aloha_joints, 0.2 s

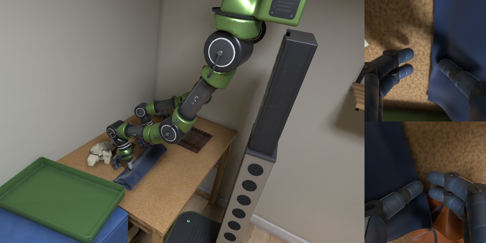R joints -17 19 50 12 -96 24, 500 -78 26, 19 -3 -98, 97 -13 19, 6, tips 0 -11 142, 12 12 144, -12 11 144. L joints -9 17 54 1 -100 1, 504 151 27, 19 -3 -98, -97 13 -19, 33, tips 0 27 146, 12 -23 147, -12 -23 147. Torso joints 816. Base. Camera -36 956 939, 25 -81 -52, -92 -37 13
[-0.161, 0.294, 0.938, 0.016, -1.739, 0.026, 0.26, 0.000, 0.027, 0.146, 0.012, -0.023, 0.147, -0.012, -0.023, 0.147, -0.305, 0.335, 0.875, 0.208, -1.672, 0.416, 0.05, 0.000, -0.011, 0.142, 0.012, 0.012, 0.144, -0.012, 0.011, 0.144, 0.816, 0.000, 0.000, 0.000]

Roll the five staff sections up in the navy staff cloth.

[-0.160, 0.311, 0.911, 0.015, -1.725, 0.025, 0.24, 0.000, 0.025, 0.146, 0.012, -0.023, 0.147, -0.012, -0.024, 0.147, -0.301, 0.351, 0.848, 0.205, -1.661, 0.409, 0.20, 0.000, -0.023, 0.146, 0.012, 0.022, 0.146, -0.012, 0.022, 0.147, 0.816, 0.000, 0.000, 0.000]
